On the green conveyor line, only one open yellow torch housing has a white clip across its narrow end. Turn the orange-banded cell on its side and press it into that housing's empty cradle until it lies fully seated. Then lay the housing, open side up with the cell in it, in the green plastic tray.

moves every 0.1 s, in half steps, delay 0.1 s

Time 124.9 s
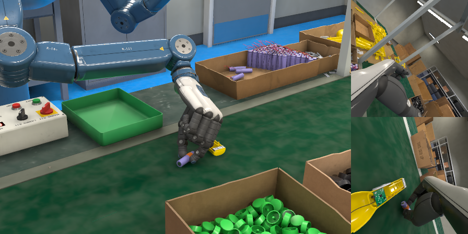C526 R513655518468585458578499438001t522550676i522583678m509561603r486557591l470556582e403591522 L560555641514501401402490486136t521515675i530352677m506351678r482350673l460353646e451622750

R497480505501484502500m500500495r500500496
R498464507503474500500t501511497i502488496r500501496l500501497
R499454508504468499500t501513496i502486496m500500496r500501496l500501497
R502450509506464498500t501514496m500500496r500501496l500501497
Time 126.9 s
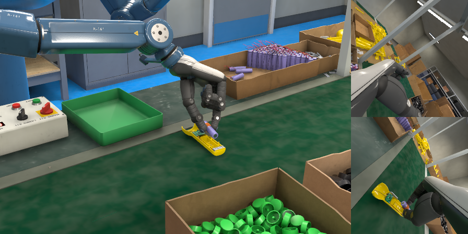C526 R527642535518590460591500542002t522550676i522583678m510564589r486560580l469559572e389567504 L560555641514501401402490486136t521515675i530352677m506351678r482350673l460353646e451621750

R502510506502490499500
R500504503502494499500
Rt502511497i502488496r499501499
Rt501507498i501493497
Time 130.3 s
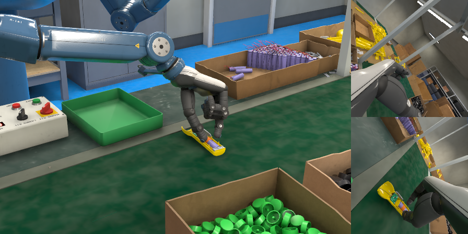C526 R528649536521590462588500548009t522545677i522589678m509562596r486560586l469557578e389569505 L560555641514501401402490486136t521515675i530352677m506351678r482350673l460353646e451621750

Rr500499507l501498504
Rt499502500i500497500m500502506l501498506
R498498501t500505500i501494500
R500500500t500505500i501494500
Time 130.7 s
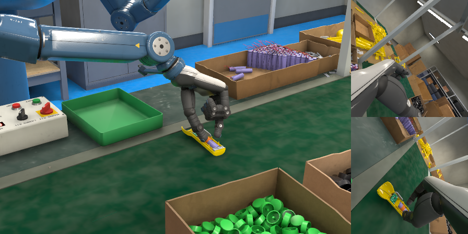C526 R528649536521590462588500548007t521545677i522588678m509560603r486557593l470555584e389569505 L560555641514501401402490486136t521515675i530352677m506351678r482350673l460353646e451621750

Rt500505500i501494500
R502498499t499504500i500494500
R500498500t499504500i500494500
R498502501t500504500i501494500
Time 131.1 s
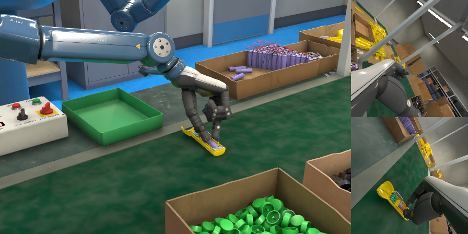C526 R529649535521590462588500548000t521552677i523580679m509561605r486557594l470555585e390569505 L560555641514501401402490486136t521515675i530352677m506351678r482350673l460353646e451621750

R498506504t500505500i501495500
R498508504t500505500
R498510501t500505500
R497512503t501504498i501493498r500500499l500501499
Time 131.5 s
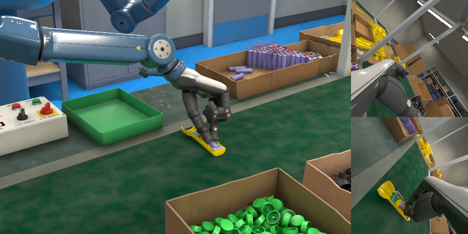C526 R529650536521590462588500548000t521556677i524575679m509561605r486557594l470555585e390569505 L560555641514501401402490486136t521515675i530352677m506351678r482350673l460353646e451621750

Rt501505497i501491497m500500497r500500497l500501497
Rm500500496r500500496l501501496
Rm500500496r500500496l501501496
R494510500m500500496r500501497
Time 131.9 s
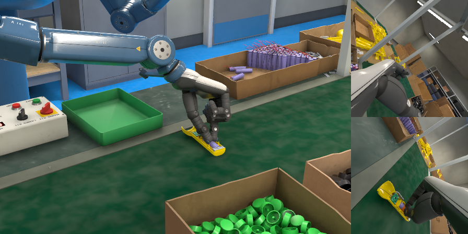C526 R529650536522590462588499548000t520555676i524573678m509561602r486557590l470556581e390570505 L560555641514501401402490486136t521515675i530352677m506351678r482350673l460353646e451621750

hold
R494504500t502504499i501497499
R496494501t501491501i499511501m500500503r500500502l500499502
R496488501t501477501i498526500m500500506r500499504
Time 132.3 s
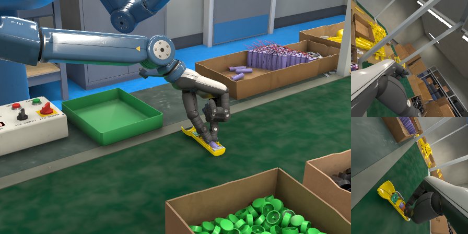C526 R529650536521590462588500548000t521555676i524574678m509561599r486558588l470557579e390570505 L560555641514501401402490486136t521515675i530352677m506351678r482350673l460353646e451621750

R495484504t500473501i498529500m499500506r500498504l500500502
R495484507t500482500i499521499r499500503l500500503
Rt500493499
R495494507501498502500r500500501
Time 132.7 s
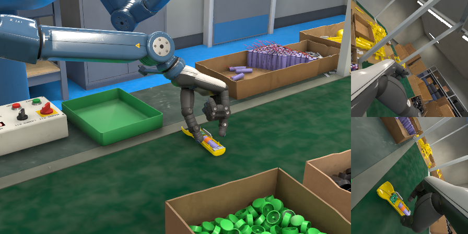C526 R528648536521590462588500548032t521529677i522604678m508561605r486557593l469556583e389569505 L560555641514501401402490486136t521515675i530352677m506351678r482350673l460353646e451621750

R495496507i499500500
R495496507
R495500507
R495502507
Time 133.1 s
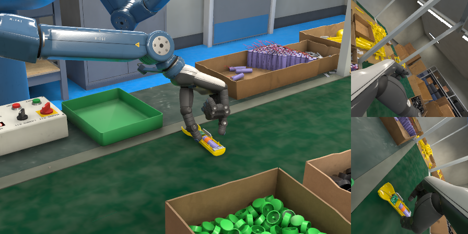C526 R528648537521590463587500549033t521528676i521605678m508561605r486557594l469556584e389568504 L560555641514501401402490486136t521515675i530352677m506351678r482350673l460353646e451621750

R495506507
R497512505
R498520504
R498518504
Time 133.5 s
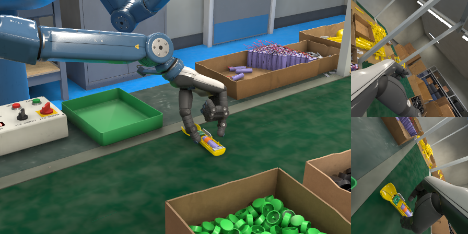C526 R527650538521590463587500549033t521528676i521605678m508561605r486557594l469556584e389569505 L560555641514501401402490486136t521515675i530352677m506351678r482350673l460353646e451621750

R497510503
hold
hold
R498496501
R498498501t500501500i500498500
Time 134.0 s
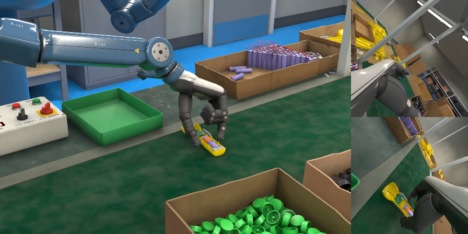C526 R527653538521590463587500549033t521528676i521605678m508561605r486557594l469556584e389570506 L560555641514501401402490486136t521515675i530352677m506351678r482350673l460353646e451621750

R501506502t500504500i500495500
R500512503
R500510503t500504500i500495500
R498502501t500503500i500495500
Rt500503500i500495500
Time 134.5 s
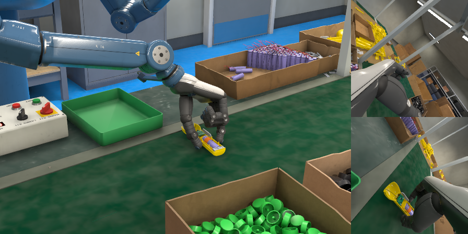C526 R527655538521591463587500549028t521532676i522601678m508561605r486557594l469556584e390572506 L560555641514501401402490486136t521515675i530352677m506351678r482350673l460353646e451621750

Rt500503501i500495500
Rt500503501i500494500
Rt500504500i500494500
Rt500501500i500494500
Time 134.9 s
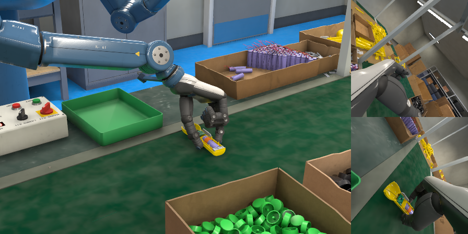C526 R527655538521590463587500549022t522535677i522596678m508561605r486557594l469556584e390572506 L560555641514501401402490486136t521515675i530352677m506351678r482350673l460353646e451621750

Ri500494500
Ri500493500
Rt500505499i500495499
R498498501500500500500t501511498i501491497m500501497r500501497l501500498
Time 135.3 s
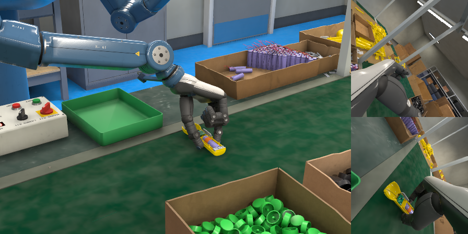C526 R528655538521590463587500549019t522536677i522591679m508561605r486557594l469556584e390572506 L560555641514501401402490486136t521515675i530352677m506351678r482350673l460353646e451621750

R498484501t501516496i502487495m501500495r500500496l501501496
R498458501500496500500t500510498i501492498r500500496
R497426503500494500500t500509498m500500495r500500496l501501496
R491406505500490500500t500510498i501491498m500500496r500500496l501501497
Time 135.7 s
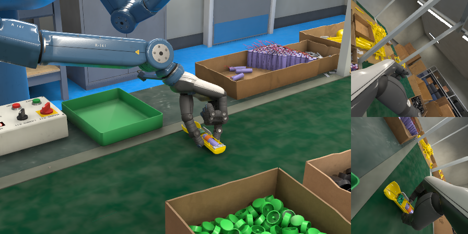C526 R527653538521591463587500549016t522538677i522590678m509562601r486557590l470557581e389570505 L560555641514501401402490486136t521515675i530352677m506351678r482350673l460353646e451621750

R470410517500486500500t501511498i501489497m500500496r500501496l500501497
R437432534500480500500t501513497i502487496m500500496r500501496l500501497
R408464549501476502500t501514497i502486496m500500496r499501496l500501497
R395488555501474502500t501516496i502485495m500500496r499501496l500501497
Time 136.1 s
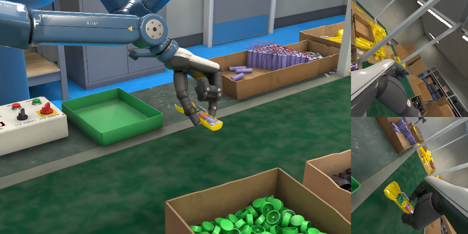C526 R522636541525590465582500558016t521538677i522590678m509562595r486558585l470558576e384559500 L560555641514501401402490486136t521515675i530352677m506351678r482350673l460353646e451621750

R390502559501474502500m500500496l500501497
R390508559501476502500m500501497r500502498
R390508559503476503500i502485496m500502498r500502498l500500499
R393508559503474503500
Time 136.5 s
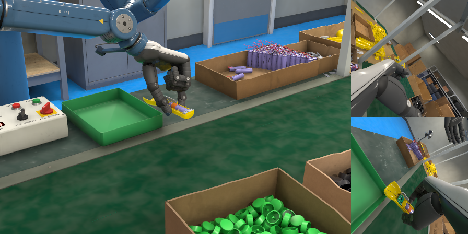C526 R501635552531590469570500571016t521538677i522590678m510562590r486559581l469560573e372547496 L560555641514501401402490486136t521515675i530352677m506351678r482350673l460353646e451621750

R396506556501474502500
R400506555501478502500
R409504550501480502500
R418504545501482504500
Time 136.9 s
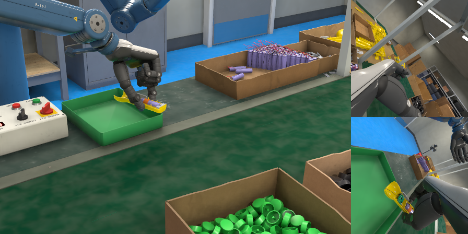C526 R481637563536590475557500582017t521539676i521590678m510564589r486560580l469559572e364535494 L560555641514501401402490486136t521515675i530352677m506351678r482350673l460353646e451621750

R430504538501484504500
R439504533501486502500
R451504528501488502500
R458502522501490502500
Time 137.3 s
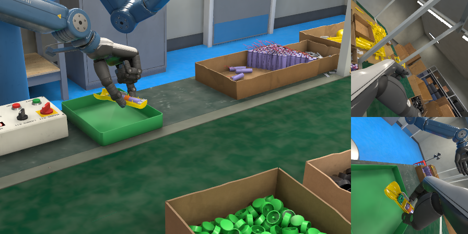C526 R468638571538590479547500588017t521539676i521590678m510564589r486560580l469559572e360528494 L560555641514501401402490486136t521515675i530352677m506351678r482350673l460353646e451621750

R473500515
R485500510
R494498505
hold
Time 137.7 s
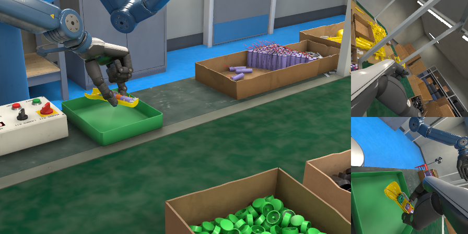C526 R462639574539590481543500590017t521539676i521590678m510564589r486560580l469559572e359526494 L560555641514501401402490486136t521515675i530352677m506351678r482350673l460353646e451621750

hold
R497518503
R497538503498498501500
R495550504
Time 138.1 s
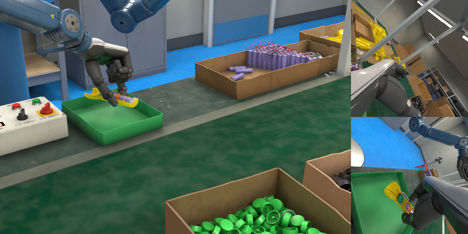C526 R462639574538590481543500590017t521539676i521590678m510564589r486560580l469559572e359526494 L560555641514501401402490486136t521515675i530352677m506351678r482350673l460353646e451621750

R497544503
R495538504
R497532503
R498524504
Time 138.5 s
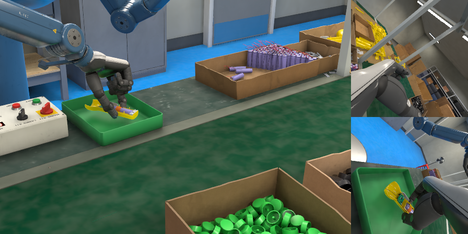C526 R462650574538591481542501591017t521539676i521590678m510564589r486560580l469559572e361534494 L560555641514501401402490486136t521515675i530352677m506351678r482350673l460353646e451621750

R497516503
hold
R497500503
hold
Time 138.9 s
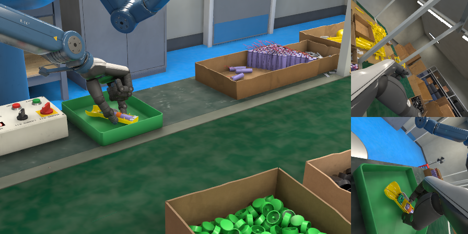C526 R462654574538591481542501591017t521539676i521590678m510564589r486560580l469559572e361537495 L560555641514501401402490486136t521515675i530352677m506351678r482350673l460353646e451621750

hold
R497500503t500507498i501492498
Rt500499500i500499500
Ri500501500
R498498501
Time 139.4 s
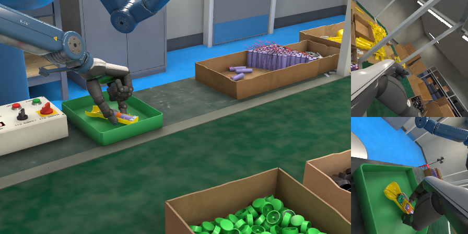C526 R462654575538591481543501591019t521537677i521591678m510564589r486560580l469559572e361538495 L560555641514501401402490486136t521515675i530352677m506351678r482350673l460353646e451621750

R498488501t500501500i500502500
R498476501t500499500
R497458503t500496500i500505500m500500501r500500501l500500501
R497444503t500491500i500511500m500501505r500497504l500500504
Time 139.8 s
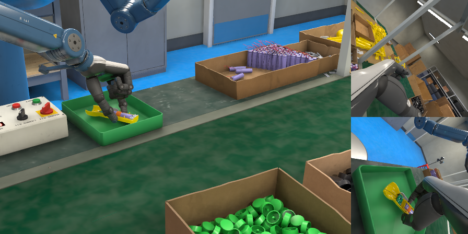C526 R462651575538591481543501591021t521536677i521593678m510564589r486560580l469559572e361536495 L560555641514501401402490486136t521515675i530352677m506351678r482350673l460353646e451621750

R500430503t500490500i500512500m500498509r500498509l501497507
R502422499t500490500i500511500m499500508r500499506l501498504
R503422497t500490500i500509500m499499508r500500503l501498506
R505426496t500494500m500499507r500500503l501499505
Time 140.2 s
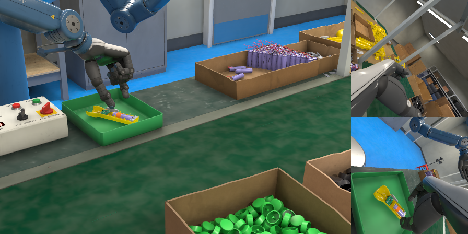C526 R462637574538591481543501591040t521524677i521608678m509563599r486558587l469557579e359526494 L560555641514501401402490486136t521515675i530352677m506351678r482350673l460353646e451621750

R505436496t500498500l501498504
R503444497r500500503l500500502
R503452497t500501500r500500503l500500502
R502462499r500500503e491482502
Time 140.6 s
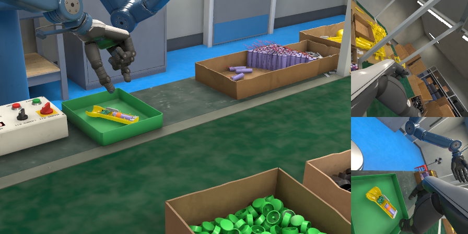C526 R463625573538591481543501590045t521520677i521612678m509562605r486558591l469556584e357516494 L560555641514501401402490486136t521515675i530352677m506351678r482350673l460353646e451621750

R502478499e493496501
hold
R497498503
hold
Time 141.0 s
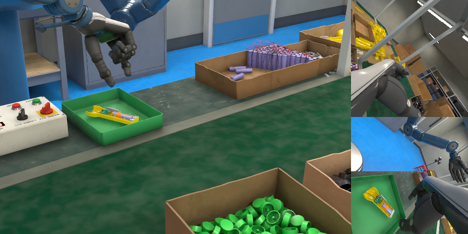C526 R463621573538591481543501590045t521521677i521612678m509562605r486558593l469556585e355513495 L560555641514501401402490486136t521515675i530352677m506351678r482350673l460353646e452622750

hold
hold
hold
hold
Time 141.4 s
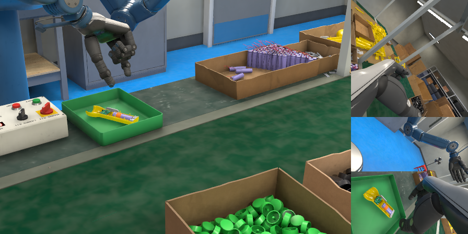C526 R463621573538591481543501590045t521521677i521612678m509562605r486558593l469556585e355513495 L560555641514501401402490486136t521515675i530352677m506351678r482350673l460353646e452622750

hold
hold
hold
hold
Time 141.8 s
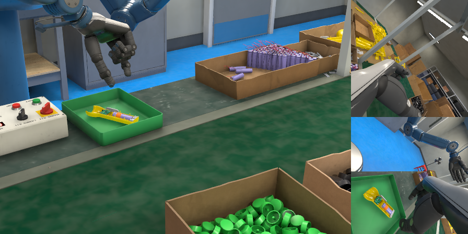C526 R463621573538591481543501590045t521521677i521612678m509562605r486558593l469556585e355513495 L560555641514501401402490486136t521515675i530352677m506351678r482350673l460353646e452622750

done
